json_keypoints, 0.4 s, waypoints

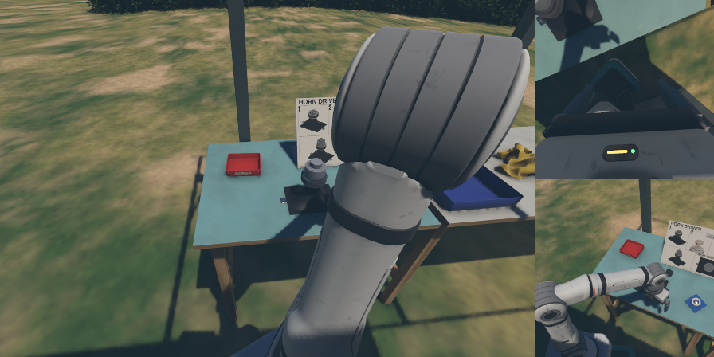R 255 -378 266, -1 0 -100, -63 -78 1, 110. Camera -2 109 668, 67 -37 -65, -48 -88 0
{"arm": {"points": [256.7, -377.6, 385.9, 295.8, -327.5, 265.2, 214.5, -428.9, 266.7]}}

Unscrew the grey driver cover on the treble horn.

{"arm": {"points": [324.2, -366.4, 381.1, 388.3, -363.6, 260.7, 258.4, -370.5, 261.6]}}
